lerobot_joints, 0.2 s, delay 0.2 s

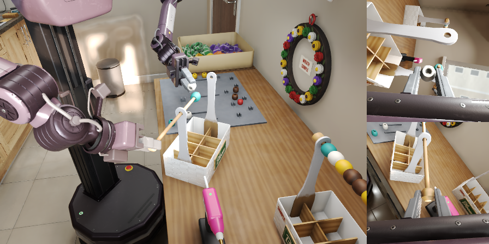R joints 70 65 -93 81 -36 36 6, 553 -262 271, 24 74 -63, 88 11 45, 23. L joints 19 55 -82 110 37 -4 -48, 460 74 247, 81 -56 -18, 17 -8 98, 27. Torso joints 887. Base. Camera 874 -604 656, -46 68 -57, 85 53 -5
{"right_j1.pos": 70.4, "right_j2.pos": 65.0, "right_j3.pos": -93.4, "right_j4.pos": 80.9, "right_j5.pos": -36.1, "right_j6.pos": 36.3, "right_j7.pos": 6.4, "right_grip.pos": 21, "left_j1.pos": 19.0, "left_j2.pos": 54.5, "left_j3.pos": -81.7, "left_j4.pos": 110.0, "left_j5.pos": 37.1, "left_j6.pos": -4.1, "left_j7.pos": -48.0, "left_grip.pos": 25, "t1.pos": 887.3, "forward.pos": 0.0, "left.pos": 0.0, "turn_left.pos": 0.0}

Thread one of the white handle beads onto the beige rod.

{"right_j1.pos": 70.4, "right_j2.pos": 65.2, "right_j3.pos": -93.3, "right_j4.pos": 81.2, "right_j5.pos": -36.0, "right_j6.pos": 36.3, "right_j7.pos": 6.4, "right_grip.pos": 12, "left_j1.pos": 21.7, "left_j2.pos": 48.8, "left_j3.pos": -79.4, "left_j4.pos": 108.6, "left_j5.pos": 33.3, "left_j6.pos": -5.0, "left_j7.pos": -44.0, "left_grip.pos": 21, "t1.pos": 887.3, "forward.pos": 0.0, "left.pos": 0.0, "turn_left.pos": 0.0}
